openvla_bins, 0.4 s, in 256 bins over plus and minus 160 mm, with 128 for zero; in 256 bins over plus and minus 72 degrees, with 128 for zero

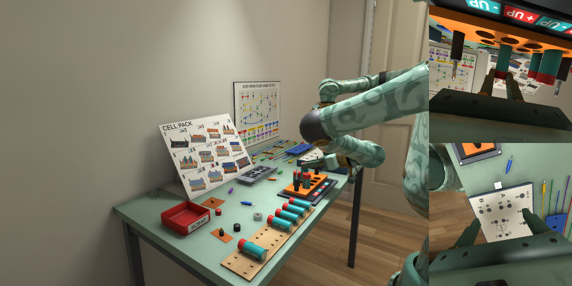R 505 -31 1068, 5 97 23, -75 -12 66, 92. L 353 83 901, -68 23 69, -67 18 -72, 25. Base. Camera 388, -5 -97 -22

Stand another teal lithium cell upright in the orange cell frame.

128 128 128 128 128 128 212 128 133 129 128 128 128 0 128 128 128
